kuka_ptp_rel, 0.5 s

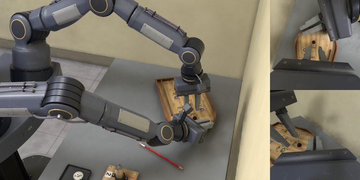R joints -12 85 0 50 97 26 42, 733 133 41, 56 73 -38, 80 -59 5, 7. L joints -9 66 -16 51 -3 60 118, 670 170 65, 9 -6 -99, -90 -43 -5, 24. Torso joints 542. Camera 787 -671 893, -27 70 -66, 95 32 -4

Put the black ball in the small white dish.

R: PTP_REL {A1 0.02, A2 -0.03, A3 0.00, A4 0.04, A5 0.04, A6 0.01, A7 -0.05}
R: GRIP(0.0)
L: PTP_REL {A1 1.44, A2 8.04, A3 0.00, A4 -11.34, A5 0.29, A6 6.16, A7 0.52}
